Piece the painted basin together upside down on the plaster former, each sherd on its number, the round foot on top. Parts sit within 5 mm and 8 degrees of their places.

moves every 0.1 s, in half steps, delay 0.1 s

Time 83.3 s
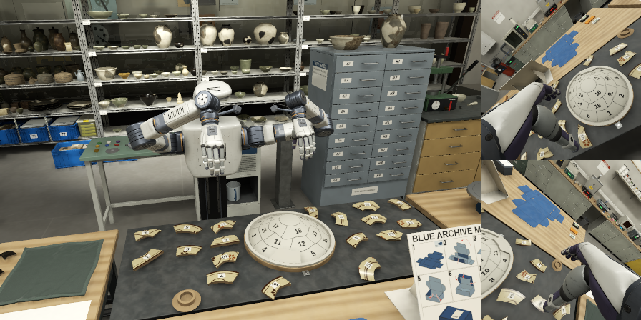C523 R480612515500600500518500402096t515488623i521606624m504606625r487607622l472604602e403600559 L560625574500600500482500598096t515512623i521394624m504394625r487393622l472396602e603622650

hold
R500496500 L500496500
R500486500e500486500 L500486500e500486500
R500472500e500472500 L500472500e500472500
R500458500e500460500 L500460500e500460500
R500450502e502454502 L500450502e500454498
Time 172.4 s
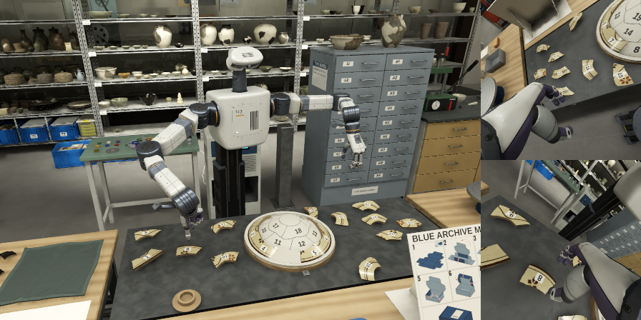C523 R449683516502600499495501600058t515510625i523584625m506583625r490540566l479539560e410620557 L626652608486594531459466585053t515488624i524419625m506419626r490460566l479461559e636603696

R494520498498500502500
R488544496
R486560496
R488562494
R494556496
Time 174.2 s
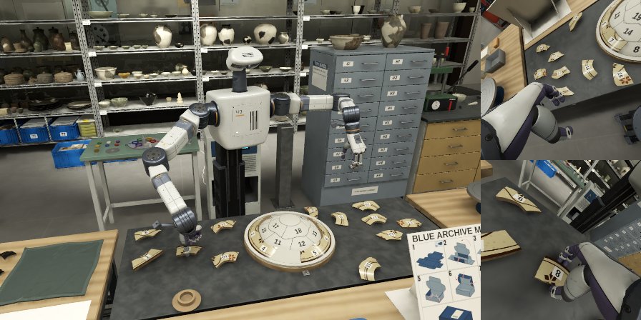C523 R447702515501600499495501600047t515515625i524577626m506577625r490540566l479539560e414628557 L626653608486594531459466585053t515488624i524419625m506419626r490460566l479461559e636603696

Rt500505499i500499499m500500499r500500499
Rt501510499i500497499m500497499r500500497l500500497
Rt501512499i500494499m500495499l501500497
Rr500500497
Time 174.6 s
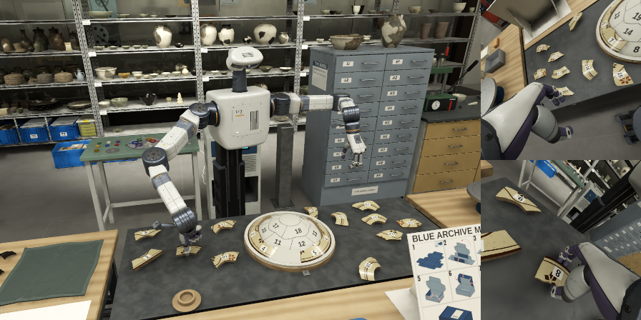C523 R447702515501600499495501600046t515516624i524578625m506577625r490540564l478539558e414628557 L626653608486594531459466585053t515488624i524419625m506419626r490460566l479461559e636603696

R500484500t501511498i499493499m500494499r500500497l501501498
R500458500r500500497l501500498
R512430504498502500500r500500497l500500498
R530412514496504500500r500500497l500500498e474462502
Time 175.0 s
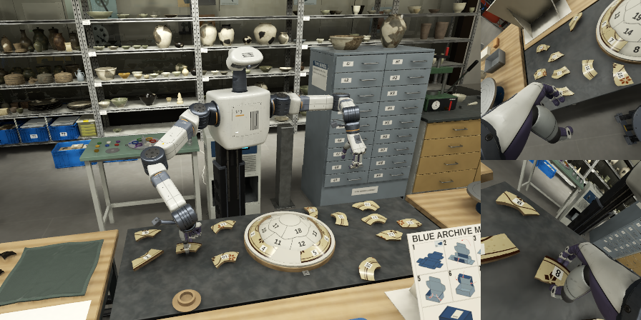C523 R447696515501600498495502600046t515516624i524577625m506576625r490540561l479540555e413626557 L626653608486594531459466585053t515488624i524419625m506419626r490460566l479461559e636603696

R556408528494506500500
R586414540492510500500r500501498l500501498
R610430552490512500500
R622450555490514502500
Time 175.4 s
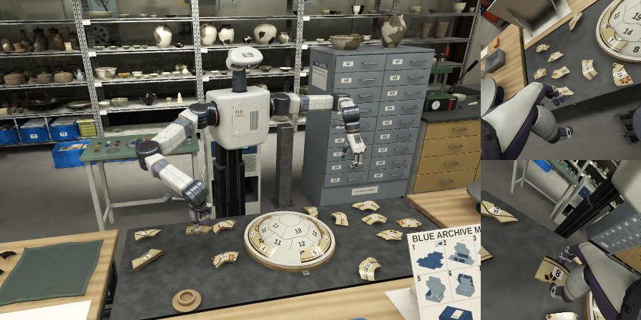C523 R460678521501600493500507600045t515516624i524577625m506576625r491540558l479540553e409620557 L625652608486594531459466585053t515488624i524419625m506419626r490460566l479461559e636603696

R626468557488514502500r499501499l500501499e540500480
R628480559488516502500e550504478
R630486561486516500500e560508476
R634492561486518502500r500501499e576512474
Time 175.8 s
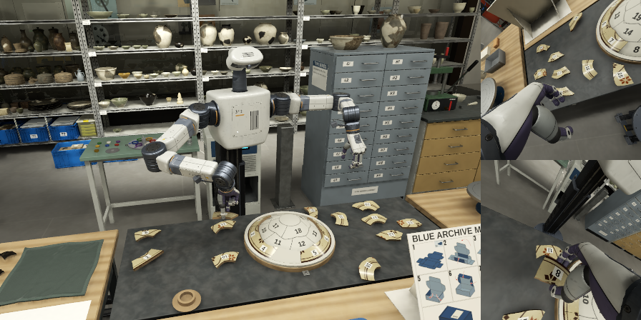C523 R486672533498599484510516598045t515516624i524577625m506576625r490541557l478541552e416620554 L625652608486594531459466585053t515488624i524419625m506419626r490460566l479461559e636603695

R630496559486518502500
R632498559486518502500
R632502561486516504500
R632504561486516504500
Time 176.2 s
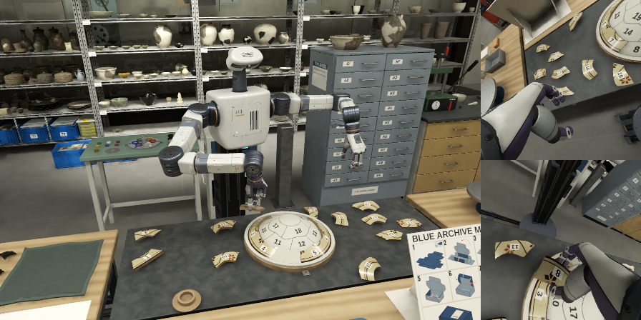C523 R513671545493596475521526594045t515516624i524577625m506576625r490542556l478541551e434623549 L625652608486594531459466585053t515488624i524419625m506419626r490460566l479461559e636603695

R630506559486516504500e622502495
R632508561486516504500e628500505
R628514557488514504500e630498515
R630522559488512504500
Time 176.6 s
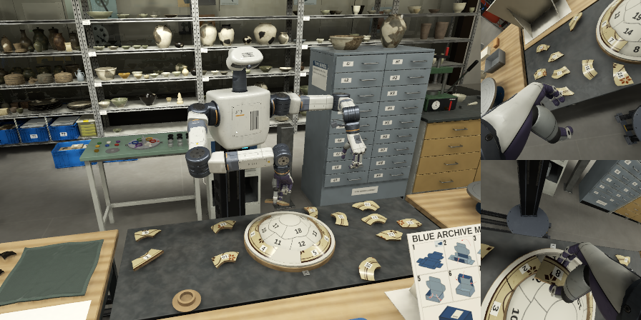C523 R540673557486593467530536588045t515516624i524577625m506576625r490542556l478541551e459624547 L626652608486594531459466585053t515488624i524419625m506419626r490460566l479461559e636603695

R620528553490512502500
R604534546492510502500
R576540530494506502500
R540542508
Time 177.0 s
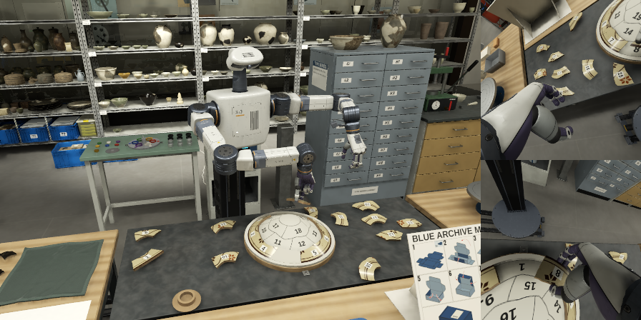C523 R564679567480590462536543583045t515516624i524577625m506576625r490542556l478541551e485625555 L626653608486594531459466585053t515488624i524419625m506419626r490460566l479461559e636603695

R514536494498502500500
hold
R500504498500500498500
hold
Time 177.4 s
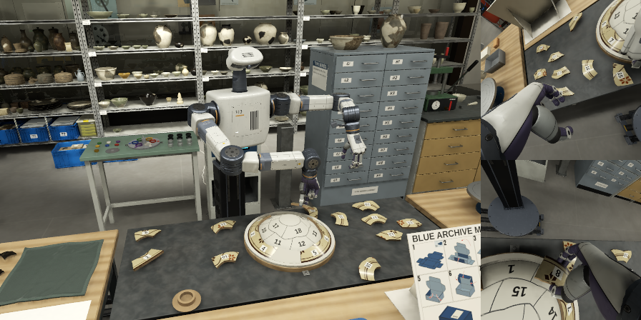C523 R567684567479590461537544582045t515516624i524577625m506576625r490542556l478541551e491627559 L625652608486594531459466585053t515488624i524419625m506419626r490460566l479461559e636603695

hold
R496510490
R494520482500500498500
R490526478
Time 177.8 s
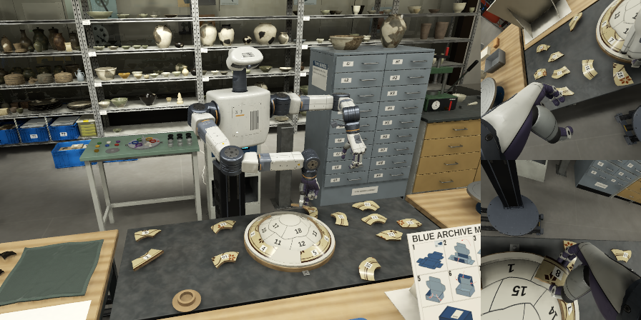C523 R566686566480590461537544582045t515516624i524577625m506576625r490542556l478541551e490628558 L626653608486594531459466585053t515488624i524419625m506419626r490460566l479461559e636603696

R492526482
R492524486
R494516490
R500508492500504498500
